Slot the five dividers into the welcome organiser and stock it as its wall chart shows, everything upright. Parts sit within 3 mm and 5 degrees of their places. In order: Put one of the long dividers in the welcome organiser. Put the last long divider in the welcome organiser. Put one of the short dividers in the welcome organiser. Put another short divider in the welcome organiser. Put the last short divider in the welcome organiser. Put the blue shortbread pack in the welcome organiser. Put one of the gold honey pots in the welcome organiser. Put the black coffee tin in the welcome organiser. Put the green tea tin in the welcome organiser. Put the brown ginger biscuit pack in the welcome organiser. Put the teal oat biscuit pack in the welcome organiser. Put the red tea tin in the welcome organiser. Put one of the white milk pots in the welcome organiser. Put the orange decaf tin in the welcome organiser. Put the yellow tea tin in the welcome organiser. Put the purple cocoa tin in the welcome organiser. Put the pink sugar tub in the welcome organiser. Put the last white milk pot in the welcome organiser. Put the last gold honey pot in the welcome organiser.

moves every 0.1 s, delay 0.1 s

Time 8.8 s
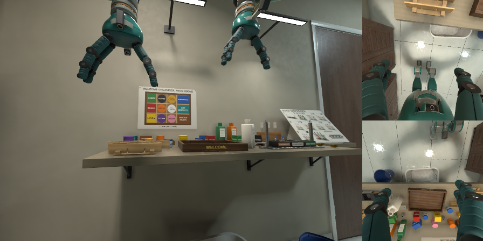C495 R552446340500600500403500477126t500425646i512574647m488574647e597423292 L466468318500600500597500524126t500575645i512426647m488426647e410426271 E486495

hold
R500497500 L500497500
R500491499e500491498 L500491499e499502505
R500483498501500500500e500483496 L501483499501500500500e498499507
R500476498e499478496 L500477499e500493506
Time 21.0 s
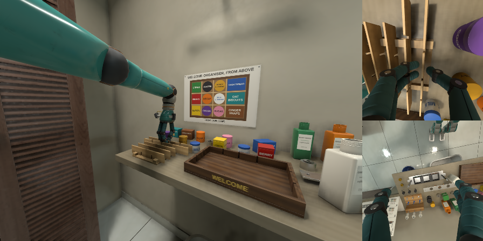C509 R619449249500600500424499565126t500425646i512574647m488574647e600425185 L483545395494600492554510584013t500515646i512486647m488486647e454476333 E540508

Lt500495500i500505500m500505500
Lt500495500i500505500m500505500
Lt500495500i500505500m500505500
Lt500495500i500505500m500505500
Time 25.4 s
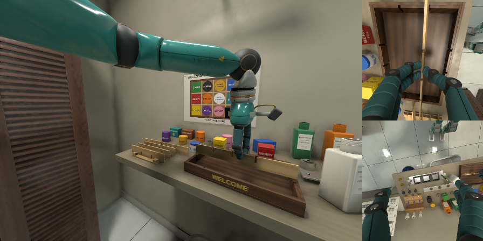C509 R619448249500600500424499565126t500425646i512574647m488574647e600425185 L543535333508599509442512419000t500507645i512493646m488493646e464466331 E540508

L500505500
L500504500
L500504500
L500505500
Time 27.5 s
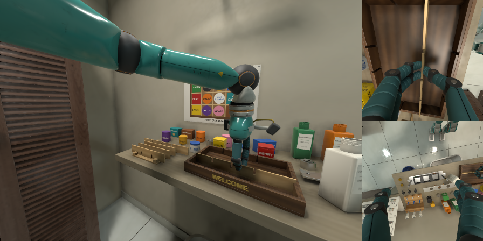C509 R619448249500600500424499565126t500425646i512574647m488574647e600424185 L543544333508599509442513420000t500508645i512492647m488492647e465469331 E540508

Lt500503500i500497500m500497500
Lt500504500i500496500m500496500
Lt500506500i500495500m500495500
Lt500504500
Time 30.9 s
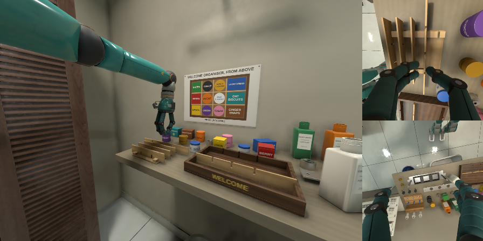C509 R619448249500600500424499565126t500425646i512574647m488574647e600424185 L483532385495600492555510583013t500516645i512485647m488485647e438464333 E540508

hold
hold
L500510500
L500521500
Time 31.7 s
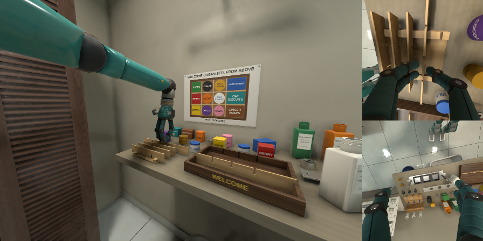C509 R619448249499600500424499565126t500425646i512574647m488574647e600424185 L483541385495600492554510584013t500516645i512485647m488485647e439468333 E540508

L500506500
L500504500
hold
hold
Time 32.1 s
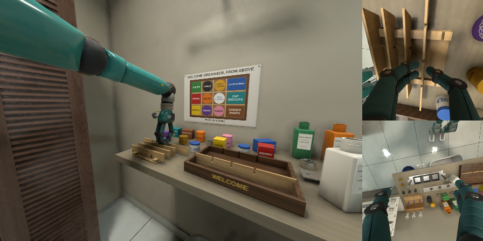C509 R619448249500600500424499565126t500425646i512574647m488574647e600424185 L483544385495600492554510584013t500516645i512485647m488485647e439470333 E540508

hold
Lt500496500i500505500m500505500
hold
Lt500496500i500505500m500505500
Lt500495500i500506500m500506500
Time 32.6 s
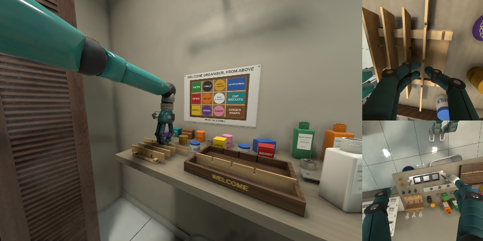C509 R619448249500600500424499565126t500425646i512574647m488574647e600424185 L483544385495600492554510584006t500512645i512490647m488490647e439470333 E540508

Li500506500m500506500
Lt500495500
L500498500t500494497i500505497m500505497
L500494500t500482490i500513492m500513492
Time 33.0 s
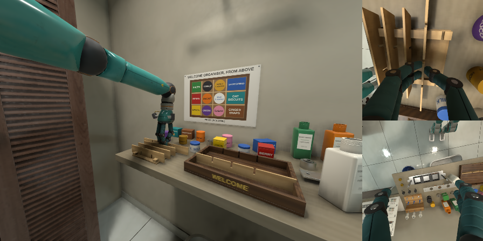C509 R619448249500600500424499565126t500425646i512574647m488574647e600424185 L483544385495600492554510584000t500510646i512493648m488493648e439470333 E540508

L501486500t500472482i500522487m500522487
L503477499t500471481i500523487m500523487
L508475495i500524487m500523487
L517479490
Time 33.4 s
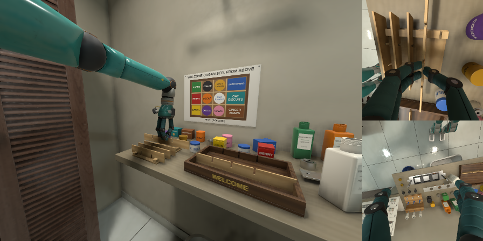C509 R619448249500600500424499565126t500425646i512574647m488574647e600424185 L484535384495600492554509584000t500508644i512493646m488493646e439466333 E540508

L529488483500501500500
L540495477m500524487
L547499473500501500500e525496500
L552500471499501500500e531497499
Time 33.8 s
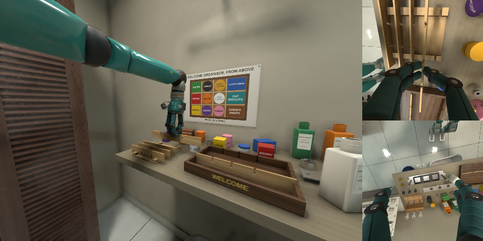C509 R619448249500600500424500565126t500425646i512574647m488574647e600424185 L500532375495600492555509583000t500508644i512493646m488493646e445464333 E540508

L553500470500501500500
L552502470500501500500
L554498471500502499500
L553500471
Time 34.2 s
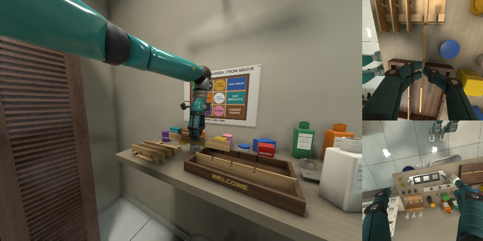C509 R619448249500600500424499565126t500425646i512574647m488574647e600424185 L520532364495600492556510582000t500508644i512493646m488493646e456464332 E540508

L552501470500501500500
L551500471500501500500
L546500473
L538500478500501499500
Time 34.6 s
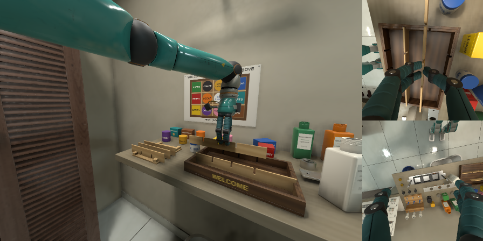C509 R619448249500600500424499565126t500425646i512574647m488574647e600424185 L544532350494599492557510581000t500508644i512493646m488493646e479466326 E540508

L528500485
L517501491
L508503495
L502506499
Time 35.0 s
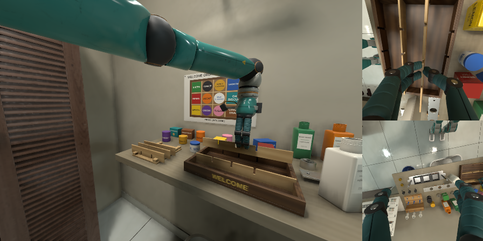C509 R619448249500600500424499565126t500425646i512574647m488574647e600424185 L552533346495600492558510581000t500508644i512493646m488493646e486467322 E540508

L500507500
hold
L500501500
hold
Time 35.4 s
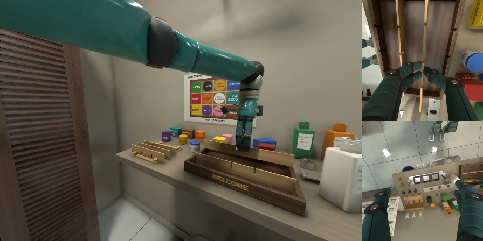C509 R619448249500600500424499565126t500425646i512574647m488574647e600424185 L553535345495600492558510581000t500508644i512493646m488493646e486468322 E540508

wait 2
L500500500500501501500
L500501500500501502500
L500502500
L499504500
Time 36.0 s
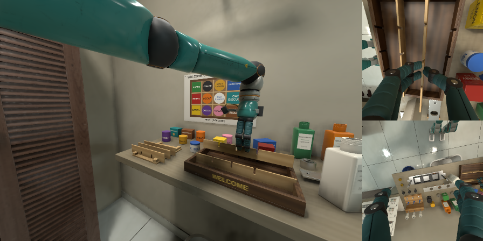C509 R619448249499600500424499565126t500425646i512574647m488574647e600424185 L552535346493599492558511580000t500508644i512493646m488493646e488469321 E540508

L499505500
L500505500
L501504500
L500504500
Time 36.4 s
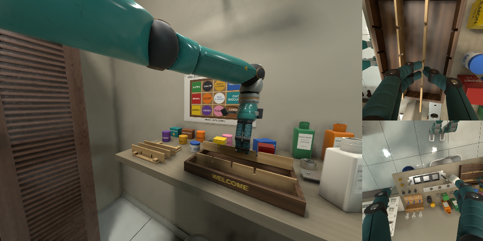C509 R619448249500600500424499565126t500425646i512574647m488574647e600424185 L552537345493599492558511580000t500508644i512493646m488493646e488470321 E540508

L500505500
L500505500
L500503500
L500501500
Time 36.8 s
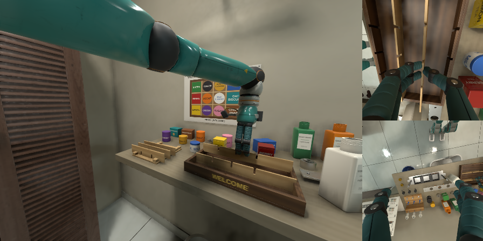C509 R619448249500600500424499565126t500425646i512574647m488574647e600424185 L552539346493599492558511580000t500508644i512493646m488493646e488471321 E540508

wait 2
L500505500
L500510500
L499511500
L500508500
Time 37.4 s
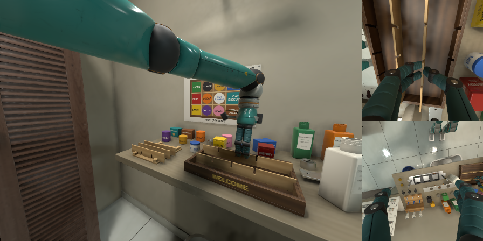C509 R619448249499600500424499565126t500425646i512574647m488574647e600424185 L552542345493599492559511580000t500508644i512493646m488493646e488473321 E540508

L500506500
L500505500
hold
hold
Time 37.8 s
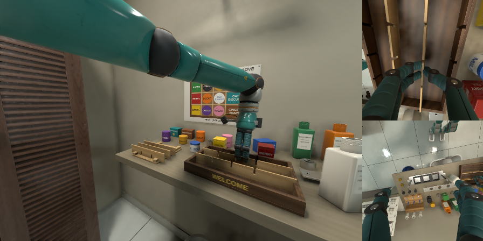C509 R619448249500600500424499565126t500425646i512574647m488574647e600424185 L552544345493599492559510580000t500508644i512493646m488493646e488474321 E540508

hold
L500502500t500485492i500513494m500512494
Lt500501500i500501500m500501500
Lt500502500i500499500m500499500
Lt500502500i500497500m500497500
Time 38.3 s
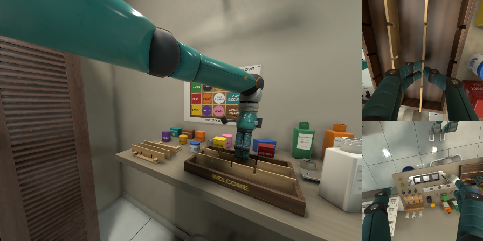C509 R619448249500600500424499565126t500425646i512574647m488574647e600424186 L552544346493599492558510580000t500510645i512493646m488493646e488474321 E540508

Lt500503500i500496500m500496500
Lt500504500i500494500m500494500
Lt500505500
Lt500503500
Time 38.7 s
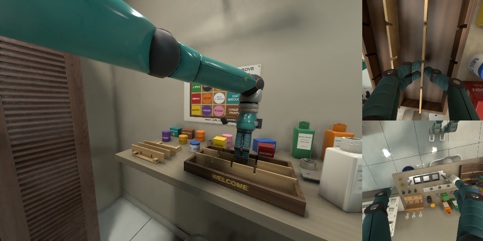C509 R619448249500600500424499565126t500425646i512574647m488574647e600424185 L552544345493599492558511580009t500513645i512488646m488488646e488474321 E540508

Lt500501501
Lt500500501
Lt500500501
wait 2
L500494500
L499486500
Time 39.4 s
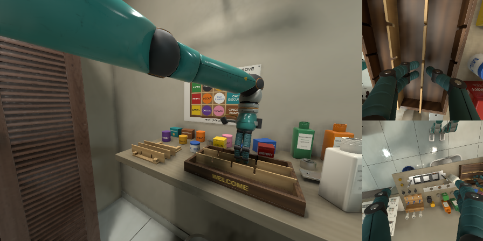C509 R619448249499600500424499565126t500425646i512574647m488574647e600424185 L552543345493599492558511580013t500515646i512486646m488486646e488473321 E540508

L494475501
L487469503
L475472506
L463482509500499500500
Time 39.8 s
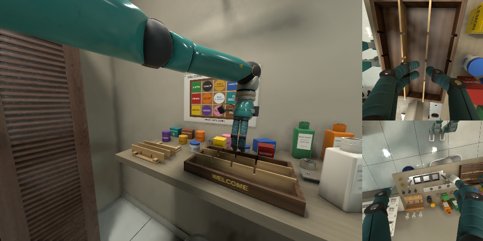C509 R619448249499600500424499565126t500425646i512574647m488574647e600424185 L546532347493599492558510580013t500515646i512486646m488486646e480466325 E540508

L451492512e451485517
L443498514
L440500515499499500500
L439502515
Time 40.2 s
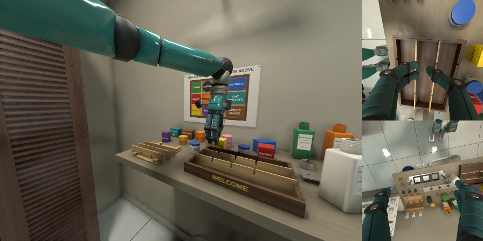C509 R619449249499600500424499565126t500425646i512574647m488574647e600425185 L524531352494600492557510581013t500515646i512486646m488486646e457461331 E540508

L439501515500499500500
L439501514500498500500
L440501514
L440501514
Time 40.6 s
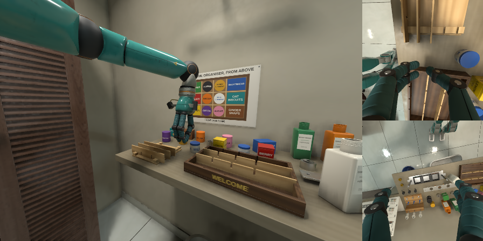C509 R619448249499600500424499565126t500425646i512574647m488574647e600425185 L498531359495600492556509583013t500515646i512486646m488486646e434460331 E540508

L440501515500499501500
L441501514
L448501513500499500500
L457501511e474494489
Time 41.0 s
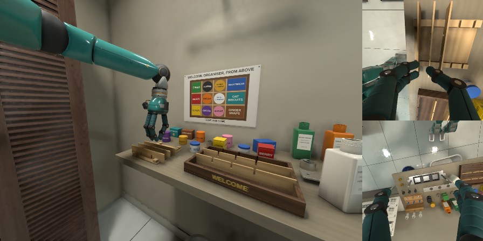C509 R619448249499600500424499565126t500425646i512574647m488574647e600425185 L473531365495600493555509583013t500515646i512486646m488486646e416458327 E540508

L470501507
L482500504
L492499502
hold
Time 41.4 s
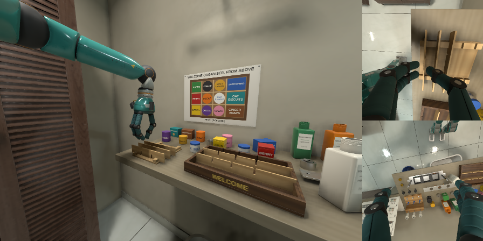C509 R619448249500600500424499565126t500425646i512574647m488574647e600424185 L464531367495600493555509583013t500515646i512486646m488486646e411457324 E540508

hold
L501500500500499500500
hold
hold
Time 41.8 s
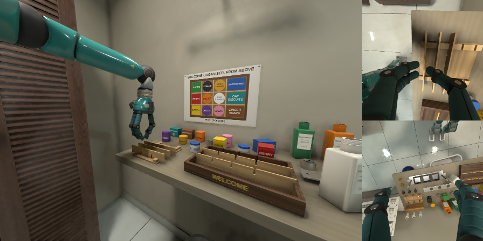C509 R619448249500600500424499565126t500425646i512574647m488574647e600424185 L464531367495600492554509584013t500515646i512486646m488486646e411457324 E540508

L503505498
L506510497
L507515496
L507518496
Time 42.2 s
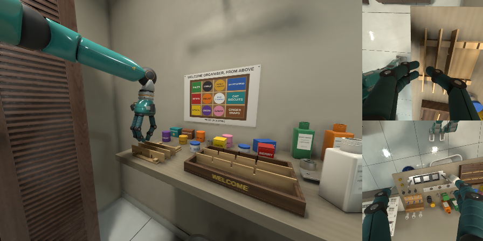C509 R619448249500600500424499565126t500425646i512574647m488574647e600424185 L466535366495600492554509584013t500515646i512486646m488486646e412458325 E540508

L504519497
L501516499
L499513500
L500510500500499500500
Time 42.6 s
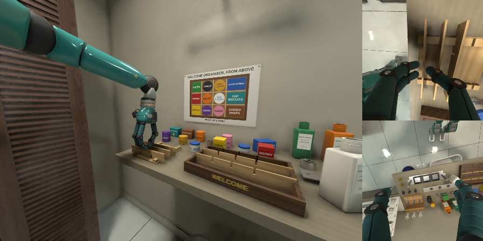C509 R619448249500600500424499565126t500425646i512574647m488574647e600424185 L467541365495600492554509584013t500515646i512486646m488486646e413460326 E540508

L500506500
L500504500
hold
hold
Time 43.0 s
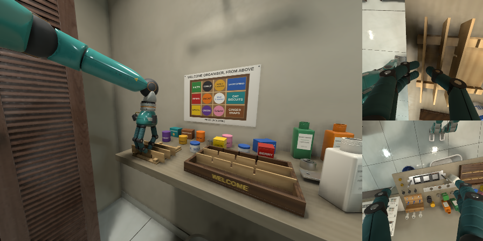C509 R619448249500600500424499565126t500425646i512574647m488574647e600424185 L467544365495600492553509584013t500515646i512486646m488486646e414461326 E540508

hold
Lt500494500i500505500m500505500
hold
Lt500494500i500505500
Lt500494500i500505500m500505500
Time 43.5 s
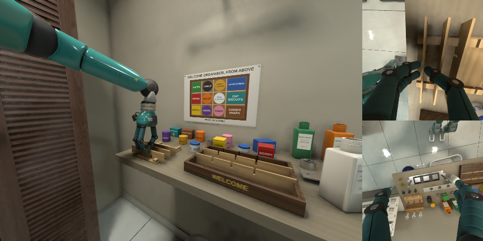C509 R619448249500600500424499565126t500425646i512574647m488574647e600424185 L467544365495600492553509584004t500510646i512490647m488490647e414461326 E540508

Li500505500m500505500
Lt500498499i500501500m500501500
Lt500487493i500509495m500509495
Lt500476485i500518490m500517490
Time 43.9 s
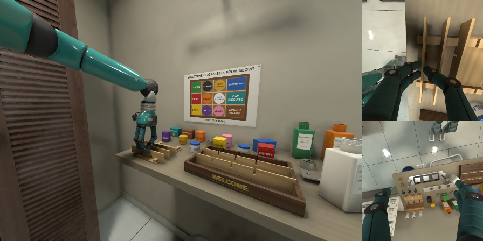C509 R619448249500600500424499565126t500425646i512574647m488574647e600424185 L467544365495600492553509584000t500508646i512491647m488491647e414461326 E540508

Lt500469479i500524486m500524486
Li500523487
L500497500t500471481m500523488
L500493500
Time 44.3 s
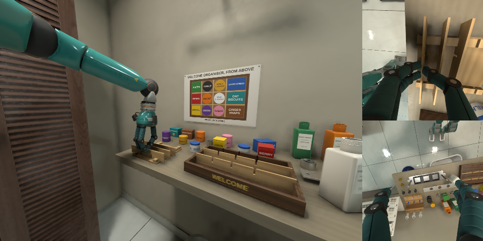C509 R619448249499600500424499565126t500425646i512574647m488574647e600424185 L467544365495600492553509584000t500507645i512492646m488492646e414461326 E540508

L501486500500501500500
L502478499
L508473498500505500500
L517474496500513500500
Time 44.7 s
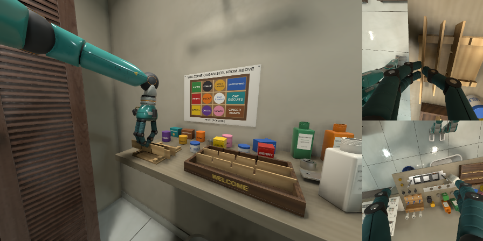C509 R619448249500600500424499565126t500425646i512574647m488574647e600424185 L468535365495600493556509582000t500507645i512492646m488492646e413458326 E540508

L530482493499522501500
L542491491500530501500
L552496489500537500500e539500512
L557499488500541499500
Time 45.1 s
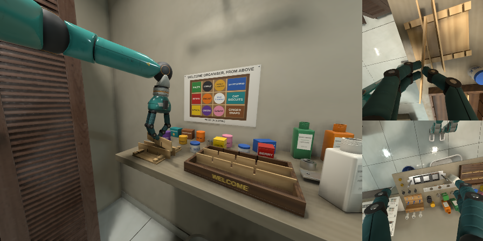C509 R619448249500600500424500565126t500425646i512574647m488574647e600424185 L485530361491600495585510552000t500507645i512492646m488492646e425458329 E540508

L560500487500543499500
L560501486499543500500
L559500487500543500500
L558500487500542499500
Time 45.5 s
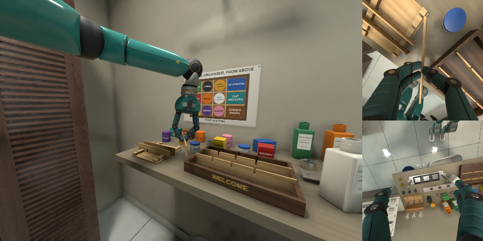C509 R619448249500600500424500565126t500425646i512574647m488574647e600425185 L507530356490600500600510499000t500507645i512492646m488492646e440460332 E540508

L552500488500538499500
L543500490500532500500
L530500493500523500500
L518500496500514499500
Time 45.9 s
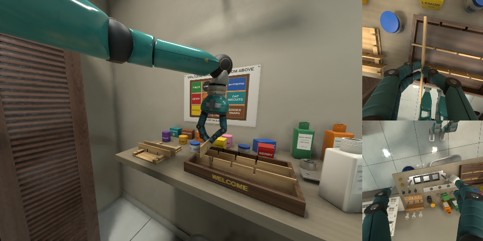C509 R619448249500600500424499565126t500425646i512574647m488574647e600424185 L529530351492600505584510447000t500507645i512492646m488492646e461463331 E540508

L509503499500507499500e507499498
L503507500
L500507500
hold
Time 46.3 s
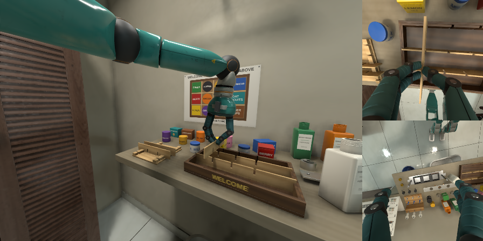C509 R619448249500600500424499565126t500425646i512574647m488574647e600425185 L531532351493600505581509442000t500507645i512492646m488492646e463464331 E540508

hold
hold
hold
L501504500501500501500
L502508500
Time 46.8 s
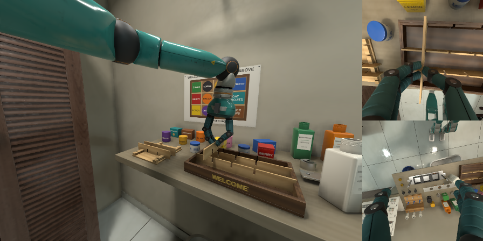C509 R619448249500600500424499565126t500425646i512574647m488574647e600425185 L531533351492600506581510442000t500507645i512492646m488492646e464464331 E540508

L502509500501500501500
L501507500
L500506500
L500505500
